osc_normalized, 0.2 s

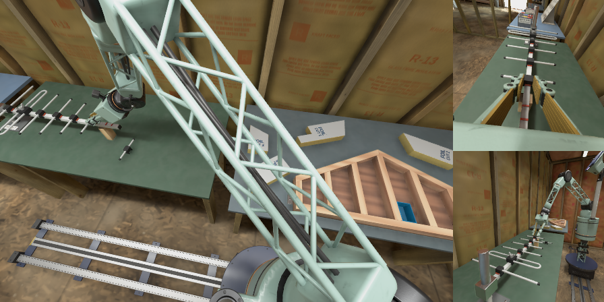R 539 942 138, 0 83 -55, 100 0 1, 27. Base. Camera 48 220 800, 54 10 -84, 18 -98 0

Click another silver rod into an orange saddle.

[0.000, 0.005, -0.023, 0.000, 0.000, 0.000, 1.00, 0.000, 0.000, 0.000]
